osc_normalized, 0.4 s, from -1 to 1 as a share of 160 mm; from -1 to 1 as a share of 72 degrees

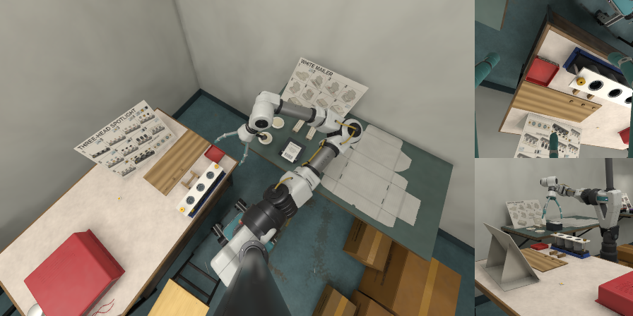R 393 -279 233, 27 27 -92, -16 96 24, 175, tips 0 -96 200, 83 48 200, -83 48 200. Base. Camera 129 -49 986, 26 -25 -93, -70 -71 0

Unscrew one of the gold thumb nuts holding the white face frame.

[0.042, 0.248, -0.055, 0.051, 0.054, 0.054, -1.00, 0.000, 0.000, 0.000, 0.000, 0.000, 0.000, 0.000, 0.000, 0.000, 0.000, 0.000, 0.000]
